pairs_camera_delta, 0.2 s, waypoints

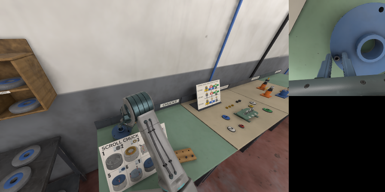R -132 294 818, 0 85 53, -91 -21 35, 21. Base. Camera 773, 0 -85 -53

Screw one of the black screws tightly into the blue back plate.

position x=+0 y=+0 z=+0 rotation rx=+0.1 ry=-25.0 rz=-15.6 | base forward=+0 left=+0 turn_left=+0.0
